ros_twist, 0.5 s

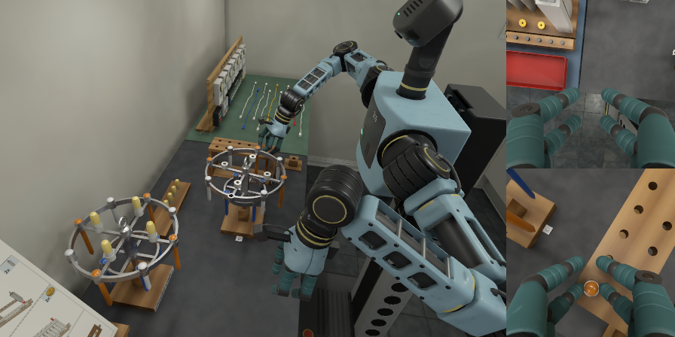R 418 -235 167, 36 21 -91, 50 -87 0, 12, tips 19 -14 131, 19 14 131, -19 17 132, -19 -16 132. L 300 439 351, 20 1 -98, 10 -100 1, 23, tips 18 19 131, 19 -19 131, -19 -19 131, -19 20 131. Base. Camera 328 766 854, 10 -78 -61, -99 -17 4

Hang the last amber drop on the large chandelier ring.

right_twist: {linear: {x: 0.000, y: 0.000, z: 0.139}, angular: {x: 0.00, y: 0.00, z: 0.00}}
right_gripper: {position: 0.013}
right_thumb: {thumb_x: 0.000, thumb_y: 0.000, thumb_z: 0.000}
right_index: {index_x: 0.000, index_y: 0.000, index_z: 0.000}
right_middle: {middle_x: 0.000, middle_y: -0.005, middle_z: -0.001}
right_ring: {ring_x: 0.000, ring_y: 0.004, ring_z: -0.003}
left_twist: {linear: {x: 0.000, y: 0.000, z: 0.000}, angular: {x: 0.00, y: 0.00, z: 0.00}}
left_gripper: {position: 0.023}
left_thumb: {thumb_x: 0.000, thumb_y: 0.000, thumb_z: 0.000}
left_index: {index_x: 0.000, index_y: 0.000, index_z: 0.000}
left_middle: {middle_x: 0.000, middle_y: 0.000, middle_z: 0.000}
left_ring: {ring_x: 0.000, ring_y: 0.000, ring_z: 0.000}
cmd_vel: {linear: {x: 0.000, y: 0.000}, angular: {z: 0.000}}
